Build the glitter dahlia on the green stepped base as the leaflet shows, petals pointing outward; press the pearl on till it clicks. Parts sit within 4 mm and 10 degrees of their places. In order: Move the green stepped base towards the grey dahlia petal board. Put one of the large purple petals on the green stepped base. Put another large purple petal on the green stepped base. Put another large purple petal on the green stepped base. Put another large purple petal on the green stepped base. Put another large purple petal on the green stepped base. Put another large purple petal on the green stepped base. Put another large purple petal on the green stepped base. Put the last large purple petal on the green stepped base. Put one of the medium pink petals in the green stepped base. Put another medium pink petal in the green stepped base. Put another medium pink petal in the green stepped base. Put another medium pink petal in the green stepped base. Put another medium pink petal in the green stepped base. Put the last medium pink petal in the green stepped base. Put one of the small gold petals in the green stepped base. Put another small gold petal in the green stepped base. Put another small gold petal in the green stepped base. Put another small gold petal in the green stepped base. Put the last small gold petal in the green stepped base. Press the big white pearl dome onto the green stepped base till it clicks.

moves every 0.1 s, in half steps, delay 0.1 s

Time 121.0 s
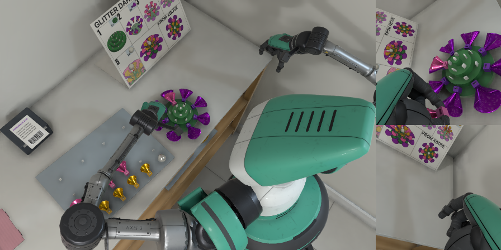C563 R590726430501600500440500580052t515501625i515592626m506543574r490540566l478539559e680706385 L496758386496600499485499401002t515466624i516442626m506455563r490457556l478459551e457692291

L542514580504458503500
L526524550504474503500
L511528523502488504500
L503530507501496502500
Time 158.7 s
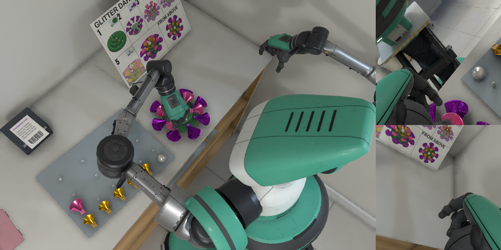C563 R590726431501600500440500580052t515501625i515592626m506543574r490540566l478539559e680706385 L501758376501600502435499576012t515472624i515434625m506457574r490460566l478461560e464702319

L409500397497432499500e441506344
L407500398497432499500e461506339
L407500398499434498500e480508341
L408500400500434500500
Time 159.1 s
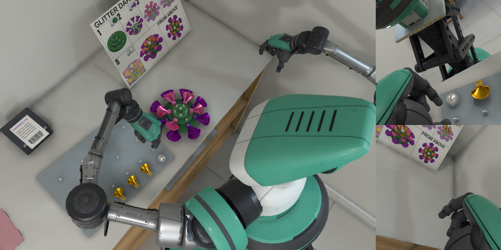C563 R590726430501600500440500580052t515501625i515592626m506543574r490540566l478539559e681706385 L482758355501600501407500538012t515472624i515434625m506457574r490460566l478461560e454704286

L410500399498434501500
L410498399498434501500
L408498400498434501500
L408500400498434501500
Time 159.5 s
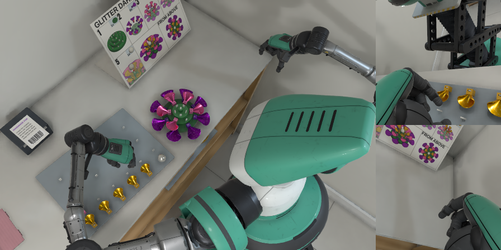C563 R590726430501600500440500580052t515501625i515592626m506543574r490540566l478539559e680706385 L463758335500600502400500491012t515472624i515434625m506457574r490460566l478461560e460707256

L408500400497434499500
L408500400497434499500
L412500403498438501500e551514429
L424506414498446501500e542514444
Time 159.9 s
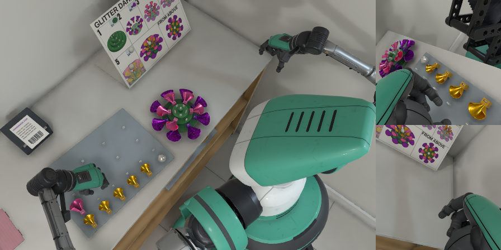C563 R590726430501600500440500580052t515501625i515592626m506543574r490540566l478539559e680706385 L444758314500600500416500446012t515472624i515434625m506457574r490460566l478461560e470710238

L439514432500454500500e532512460
L460526457500470500500e518506478
L478536477498486501500e508502489
L492540493498496501500e501502497
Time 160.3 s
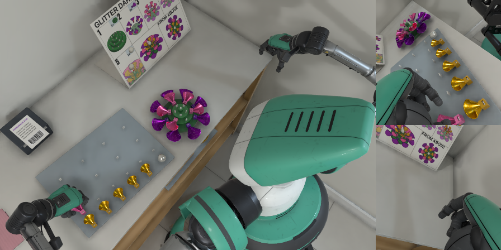C563 R590726430501600500440500580052t515501625i515592626m506543574r490540566l478539559e680706385 L434763304500600500430500428012t515472624i515434625m506457574r490460566l478461560e475712233

L497538499
L501530502
L501520502
L502510499
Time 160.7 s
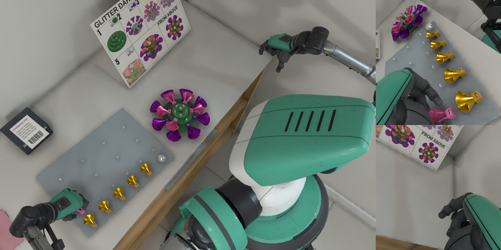C563 R590726430501600500440500580052t515501625i515592626m506543574r490540566l478539559e680706385 L434770304500600500431500428012t515472624i515434625m506457574r490460566l478461560e474712233

hold
L500500500
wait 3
L504508503
L506518508
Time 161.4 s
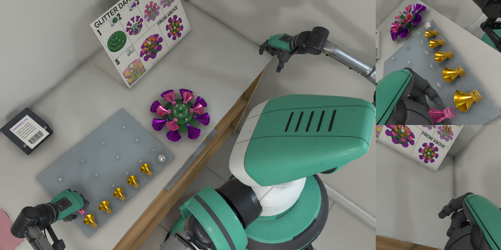C563 R590726430501600500440500580052t515501625i515592626m506543574r490540566l478539559e680706385 L434770304500600500431500428012t515472624i515434625m506457574r490460566l478461560e474712233

L506528508
L503532507501500502500
L502528504
L501520502
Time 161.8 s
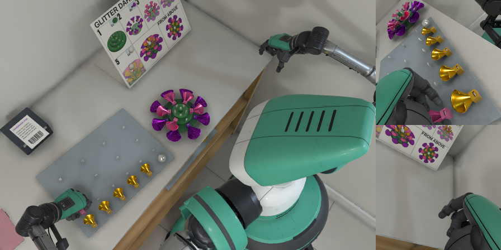C563 R590726430501600500440500580052t515501625i515592626m506543574r490540566l478539559e680706385 L435776306500600500431500428012t515472624i515434625m506457574r490460566l478461560e474712234

hold
hold
hold
Lt500495500i501505500
hold
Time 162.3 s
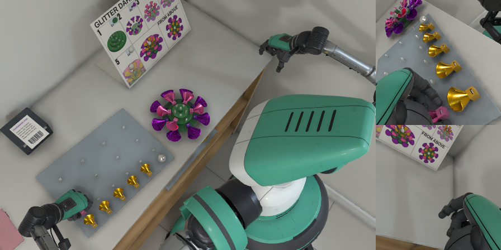C563 R590726430501600500440500580052t515501625i515592626m506543574r490540566l478539559e680706385 L435778306499600500431500428011t515472624i515434625m506457574r490460566l478461560e474712234

Lt499495500i500505500
Lt500495500i500505500
Lt500495500i500505500
L500500500t500501500
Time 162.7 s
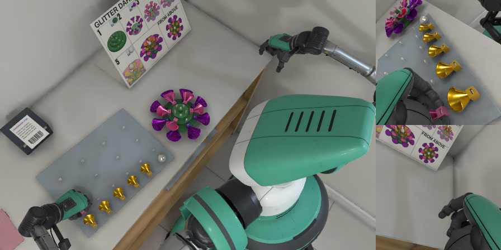C563 R590726430501600500440500580052t515501625i515592626m506543574r490540566l478539559e680706385 L435778306499600500431500428003t515467625i516440626m506457574r490460566l478461560e474712234

L500494500t500495498i500504498
L500482500t501490497i502508497m500500497r500500497l501500498
L500464500t501486496i502510496
L500448500t501488496m500500497r500500497l501500497
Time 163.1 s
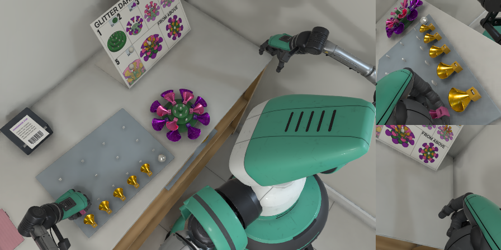C563 R590726430501600500440500580052t515501625i515592626m506543574r490540566l478539559e680706385 L435776306499600500431500428002t515466624i516441625m506457573r490460564l479461559e474712234

L502438504500498500500t501488496i501511496m501500497r500500497l501500497
L504434509500494500500m501500497r500500497
L512442530500480500500m500500497r500500497l500500498
L523454558500462500500m500500497r500500497l500500498e506504493
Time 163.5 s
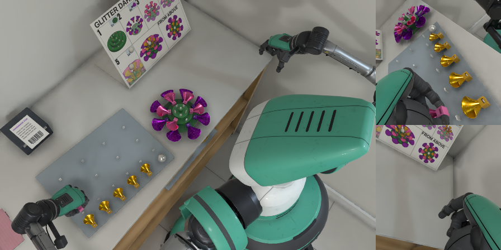C563 R590726430501600500440500580052t515501625i515592626m506543574r490540566l478539559e680706385 L436763307499600500433500426001t515465624i516441625m507457569r490460561l479461555e475711232

L537472587500444500500e505508491
L547488608501428502500m500500497r500499498l500499498
L554496614503420501500
L558500603503424501500m500500497r500499498l500499498
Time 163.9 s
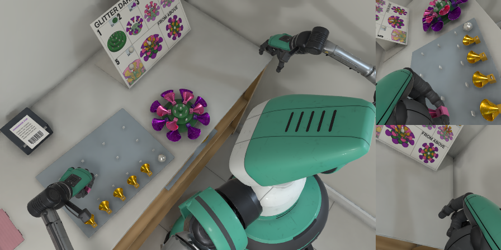C563 R590726430501600500440500580052t515501625i515592626m506543574r490540566l478539559e680706385 L443758325498600499470498404001t515465624i516441625m507456566r490460558l479460553e476712232

L556498595504428503500
L558500590504432503500
L561500586504434503500m500499499r499498499l500499499
L562500584501432502500
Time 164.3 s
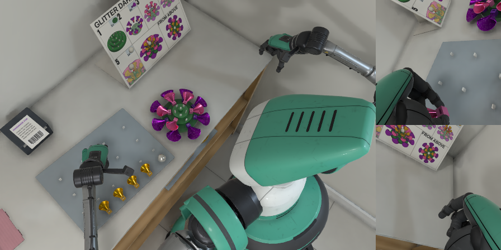C563 R590726430501600500440500580052t515501625i515592626m506543574r490540566l478539559e680706385 L455759344498600498521499402001t515465624i516441625m507456563r490459557l479460551e469709239

L566500584499428503500
L572500585499424503500e430484655
L581498586500418504500e440478690
L587498585500414504500e466478722
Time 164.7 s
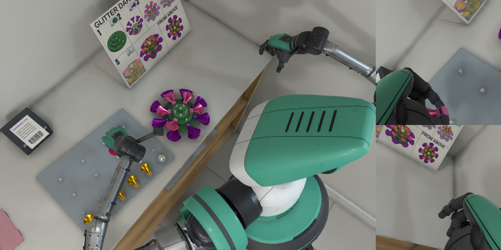C563 R590726430501600500440500580052t515501625i515592626m506543574r490540566l478539559e680706385 L469759361498600496567498425002t515465624i516441625m507455563r490458556l478459551e456706269

L594500581499412503500e497488732
L599502577496412502500e536484729
L603502573496412500500e568462709
L607498567496412500500e596442683
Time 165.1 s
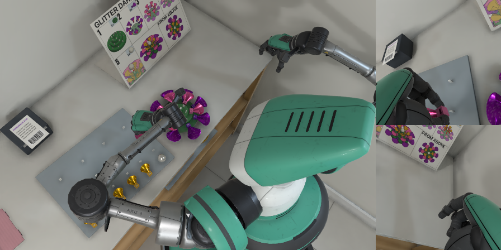C563 R590726431501600500440500580052t515501625i515592626m506543574r490540566l478539559e680706385 L488759378500600495598499478002t515465624i516441625m507455563r490457556l478459551e461702314

L609498557496414502500e613442654
L608498550496416502500e617448621
L595504541497428499500e607466591
L577512532499442498500e587482563
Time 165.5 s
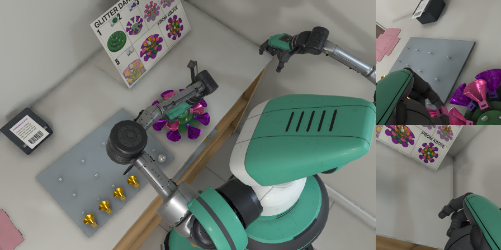C563 R590726431501600500440500580052t515501625i515592626m506543574r490540566l478539559e680706385 L511759389502600493592501538002t515465624i516441625m507455563r490457556l478459551e484692340

L549520519501464497500e557492537
L524528509501482497500e529502519
L508530503501494497500
L502530499
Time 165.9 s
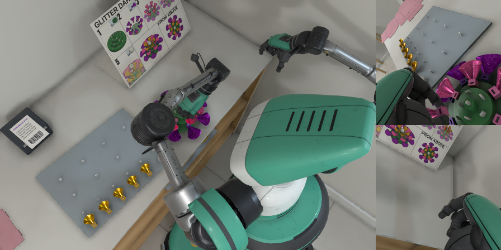C563 R590726430501600500440500580052t515501625i515592626m506543574r490540566l478539559e680707385 L520763392504600493581500558002t515465624i516441625m507455563r490457556l478459551e492692346

L500522500500500500500
L500516500
L500508500
hold
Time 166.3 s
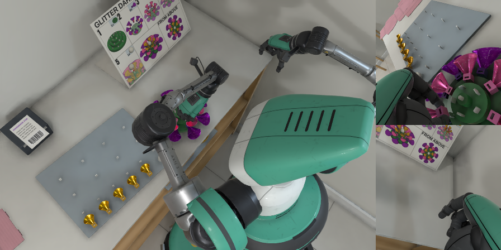C563 R590726431501600500440500580052t515501625i515592626m506543574r490540566l478539559e680707385 L520768393504600493581500559002t515465624i516441625m507455563r490457556l478459551e493694346

L499500498
hold
hold
L502500499501498502500
L502502499e498510501
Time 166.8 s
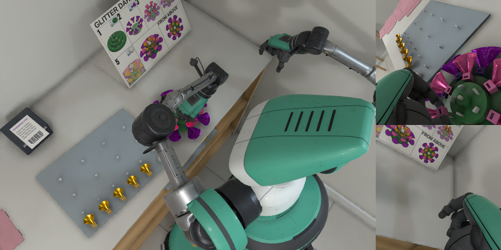C563 R590726430501600500440500580052t515501625i515592626m506543574r490540566l478539559e680707385 L520768393504600493581500559002t515465624i516441625m507455563r490457556l478459551e493694346

Le498510501
L500504500
L500506500503500501500e499510503
L502510499e497518504
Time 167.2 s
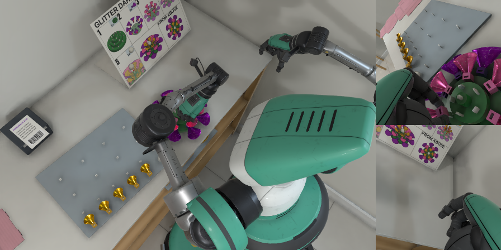C563 R590726430501600500440500580052t515501625i515592626m506543574r490540566l478539559e680706385 L520769393504600494581501559002t515465624i516441625m507455563r490457556l478459551e492696346

L500512500500500500500t502489497r500499500e496518502
L500514500
L500516500
L500514500
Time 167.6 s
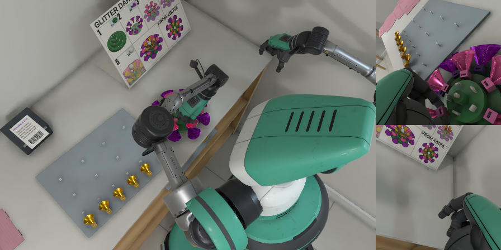C563 R590726431501600500440500580052t515501625i515592626m506543574r490540566l478539559e680706385 L520771393504600494580501559002t515465624i516441625m507455563r490457556l478459551e492699347

L499508498
hold
hold
hold
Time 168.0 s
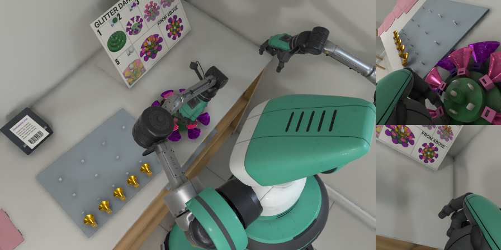C563 R590726430501600500440500580052t515501625i515592626m506543574r490540566l478539559e680706385 L520773393503600494581501559002t516465624i516442625m507455563r490457556l478459551e492699347

hold
hold
hold
hold
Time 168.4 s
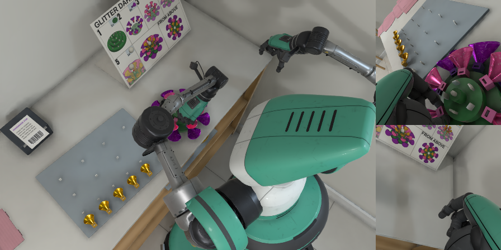C563 R590726430501600500440500580052t515501625i515592626m506543574r490540566l478539559e680706385 L520773393503600494581501559002t516465624i516442625m507455563r490457556l478459551e492699347

hold
hold
hold
hold
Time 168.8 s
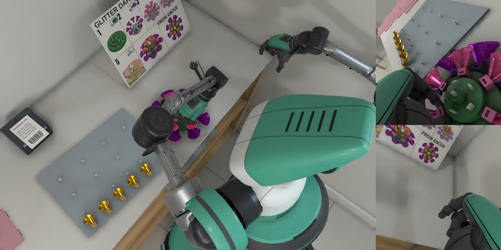C563 R590726430501600500440500580052t515501625i515592626m506543574r490540566l478539559e680706385 L520773393503600494581501559002t516465624i516442625m507455563r490457556l478459551e492699347

hold
hold
hold
hold
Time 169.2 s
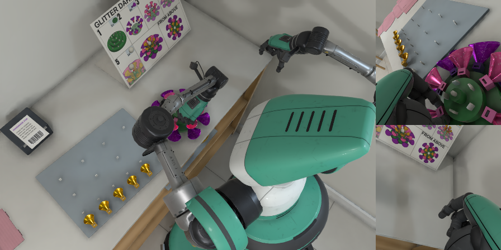C563 R590726430501600500440500580052t515501625i515592626m506543574r490540566l478539559e680706385 L520773393504600494581501559002t516465624i516442625m507455563r490457556l478459551e492699347

hold
hold
hold
hold
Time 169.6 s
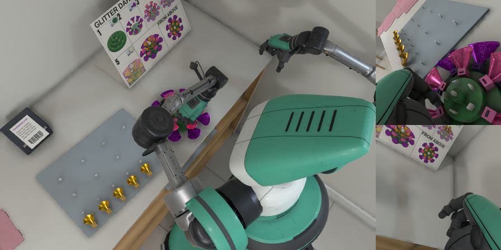C563 R590726430501600500440500580052t515501625i515592626m506543574r490540566l478539559e680706385 L520773393504600494581501559002t516465624i516442625m507455563r490457556l478459551e492699347

hold
hold
hold
hold
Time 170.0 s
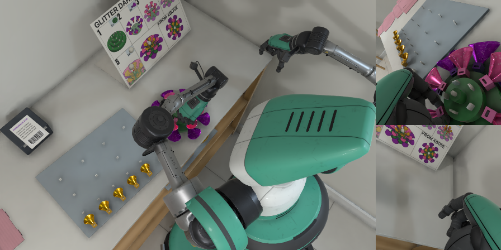C563 R590726430501600500440500580052t515501625i515592626m506543574r490540566l478539559e680706385 L520773393504600494580501559002t516465624i516442625m507455563r490457556l478459551e492699347

hold
hold
hold
hold
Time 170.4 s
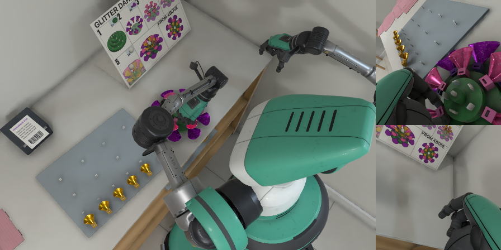C563 R590726430501600500440500580052t515501625i515592626m506543574r490540566l478539559e680706385 L520773393504600494581501559002t516465624i516442625m507455563r490457556l478459551e492699347

hold
hold
hold
hold
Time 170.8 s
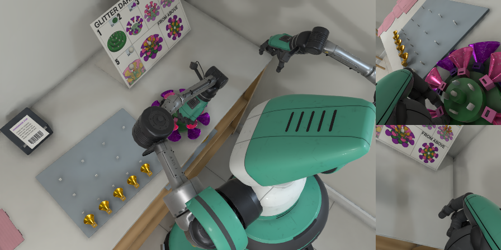C563 R590726430501600500440500580052t515501625i515592626m506543574r490540566l478539559e680706385 L520773393504600494581501559002t516465624i516442625m507455563r490457556l478459551e492699347

Lt500489496i501509497
Lt500495499i501504499
Lt500501500i500499500
hold
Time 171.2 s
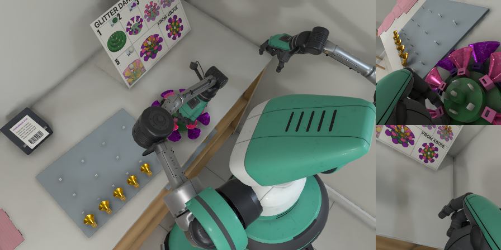C563 R590726430501600500440500580052t515501625i515592626m506543574r490540566l478539559e680706385 L520773393503600494580501559002t515466625i516441625m507455563r490457556l478459551e492699347

Lt500502500i499498500
Lt500502500
Lt500504500i499496500
Lt500507500i500495500m500501505r500502503l500500503
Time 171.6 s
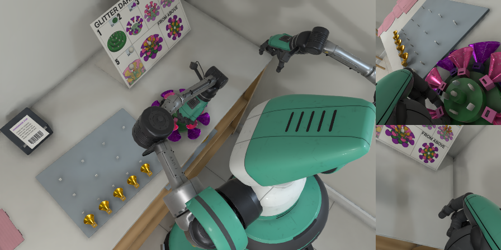C563 R590726430501600500440500580052t515501625i515592626m506543574r490540566l478539559e680706385 L520773392504600494580501559005t515467624i515439625m507455563r490457556l478459551e492699347

Lt500507500i500494500m500501504r500501503l500501503
Li500495500m500501508r500502506l501502506
Lt500503500r500501504l500501503
L500494500i500497500m499500505r500501506l501501505
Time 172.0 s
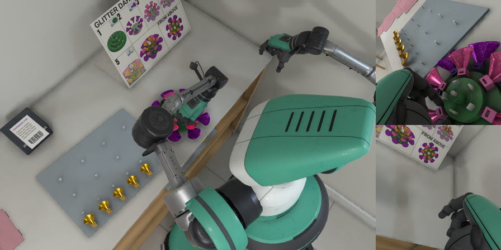C563 R590726430501600500440500580052t515501625i515592626m506543574r490540566l478539559e680706385 L520773392503600494580501559014t515474624i515433625m507457570r490459561l478460556e492699347

L500486500t500497500i500501500m499499503
L500472500t500492499i500507499m500500501r500500501l501500501
L500460500t500499500i500499500e503472496
L498452501500502500500t500501500i500499500m500500501r500500501l500500501e506454493
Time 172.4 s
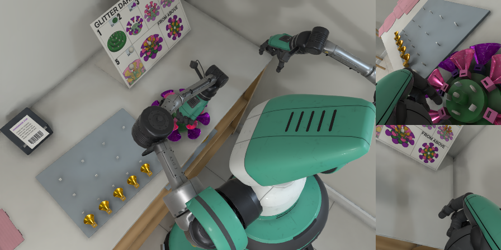C563 R590726431501600500440500580052t515501625i515592626m506543574r490540566l478539559e680706385 L520769393503600494581501559009t515470624i515435625m506457573r490459565l479461558e492696346

L494452501500508500500i500499501e509444491
L481460502500522500500e503440483
L464468504500542500500e487448473
L449482500501560502500e465458459
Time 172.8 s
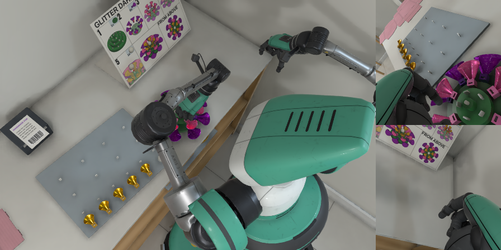C563 R590726431501600500440500580052t515501625i515592626m506543574r490540566l478539559e680706385 L518760393503600494587500550012t515472624i516433626m506457574r490459566l479461560e492685343

L440492495503576501500
L437498488503584501500e431478433
L439498483503586501500e425484421
L446498475503586501500e426488409
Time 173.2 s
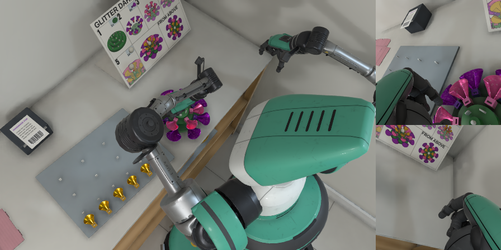C563 R590726431501600500440500580052t515501625i515592626m506543574r490540566l478539559e681706385 L505759392500600495600500498012t515472624i516433626m506457574r490459566l479461560e479680330

L451500468502588499500e428494395
L455498462502588499500e431498378
L459498455502586499500e438506365
L466498447502586499500
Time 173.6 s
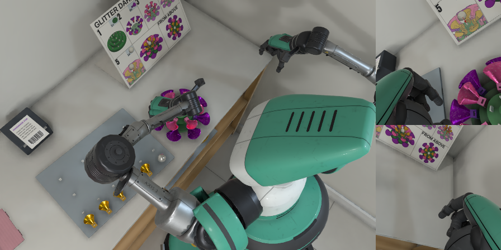C563 R590726431501600500440500580052t515501625i515592626m506543574r490540566l478539559e680706385 L495759385498600497580500439012t515472624i516433626m506457574r490459566l479461560e464679305

L472500440502586499500
L473500433502586499500e467570334
L477500429499584498500e486578340
L480500425499580498500e506576355
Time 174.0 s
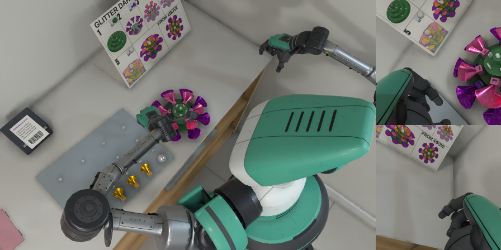C563 R590726430501600500440500580052t515501625i515592626m506543574r490540566l478539559e680706385 L489759373497600499530500405012t515472624i516433626m506457574r490459566l479461560e457691273

L487500426499576498500e518578379
L491500425499574498500e528576396
L494502417499574498500
L498502412499574498500
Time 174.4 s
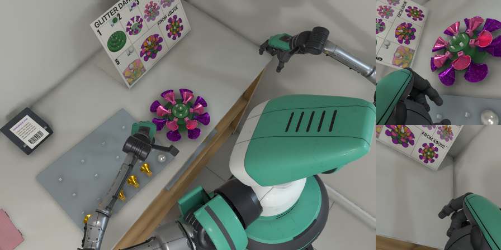C563 R590726430501600500440500580052t515501625i515592626m506543574r490540566l478539559e680706385 L487759357498600501476500403012t515472624i516434626m506457574r490459566l479461560e463707250

L503508414496570497500
L506516424496560497500
L504526447495540498500
L501536471495522498500
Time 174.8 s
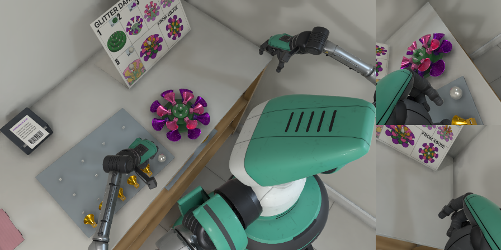C563 R590726430501600500440500580052t515501625i515592626m506543574r490540566l478539559e680706385 L487761341499600502436501424012t515472624i516434626m506457574r490459566l479461560e469713240

L498540487
L500540496
L499530498
L499522498
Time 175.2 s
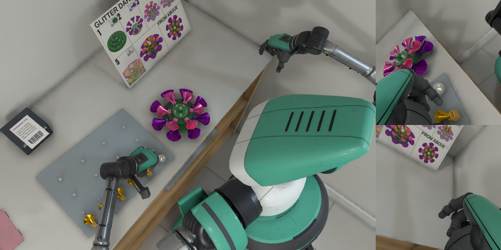C563 R590726430501600500440500580052t515501625i515592626m506543574r490540566l478539559e680706385 L487769339500600500431500427012t515472624i516434626m506457574r490459566l479461560e469713240

L500510500
hold
hold
hold
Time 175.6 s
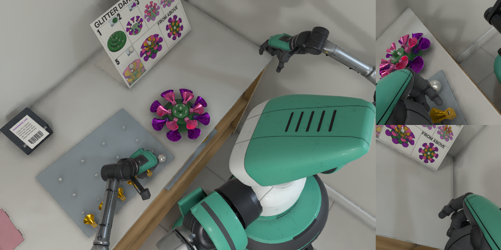C563 R590726430501600500440500580052t515501625i515592626m506543574r490540566l478539559e680706385 L487771339500600500431500427012t515472624i516434626m506457574r490459566l479461560e468713240

L503508501
L504518505
L504528505
L502532504
L501528502
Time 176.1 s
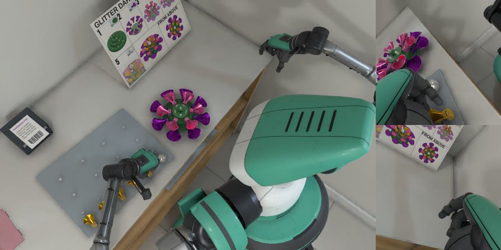C563 R590726430501600500440500580052t515501625i515592626m506543574r490540566l478539559e680706385 L488775340500600500431500427012t515472624i516434626m506457574r490459566l479461560e467713242

L501520502500502500500
hold
L502504499500500500500
hold
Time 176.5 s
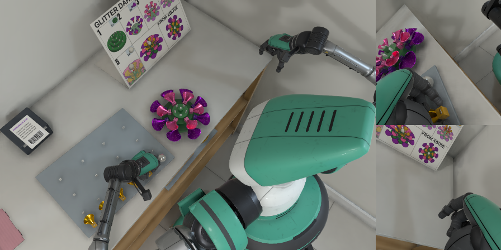C563 R590726430501600500440500580052t515501625i515592626m506543574r490540566l478539559e680706385 L488779340500600500431500428012t515472624i516434626m506457574r490459566l479461560e466712243

hold
hold
Li499501499
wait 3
L500500500t500498500i500501500
Lt500496500i500503500
hold
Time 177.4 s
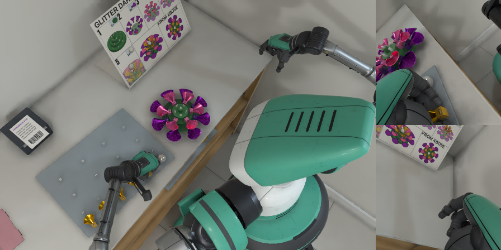C563 R590726430501600500440500580052t515501625i515592626m506543574r490540566l478539559e680706385 L488779340500600500431500428009t515471624i515435625m506457574r490459566l479461560e466712243

Lt500496500i500503500
L500498500t500497500i500503500
L500488500t500497500i501503500
L500474500t500496500i501504500
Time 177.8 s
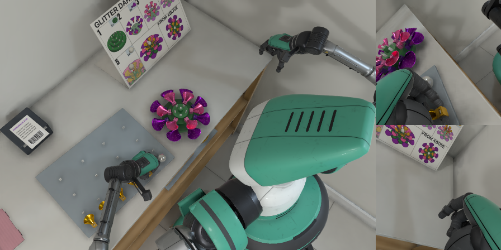C563 R590726430501600500440500580052t515501625i515592626m506543574r490540566l478539559e680706385 L488778340500600500431500428004t515467624i516439625m506457574r490459566l479461560e467712243

L500454500t500501500
L500440500t500499500i500501500
L503432505t500494498i500505498m500500499r500500499l500500499
L507434519500502500500t501489497i501508497m500500497r500500497l501500497
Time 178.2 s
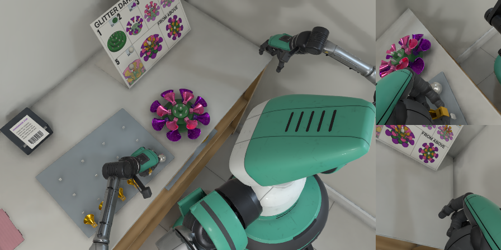C563 R590726430501600500440500580052t515501625i515592626m506543574r490540566l478539559e680706385 L488767340500600500431500428003t515466624i516440625m506457574r490459566l479461560e467712242

L516448548501504502500t501489497i501509497
L526464578501504502500t501489497i501509497m500500497r500500497l501499497
L538480608503506501500m500500497r500500497l501500497
L545492627504508503500m500500497l500500498
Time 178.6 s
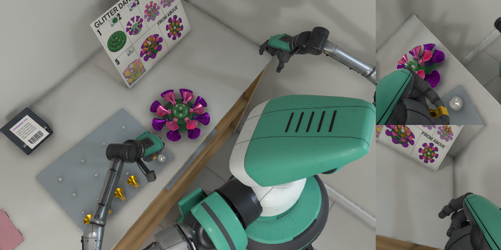C563 R590726430501600500440500580052t515501625i515592626m506543574r490540566l478539559e680706385 L493758355499600501429499430001t515465624i516441625m506456570r490459562l479460556e459703258

L547500637506508504500m500500497r500500497l500500498
L549500641506508504500
L549500641506508504500m500500497r500499497l500499498e506472657
L549500636506506504500e520480645
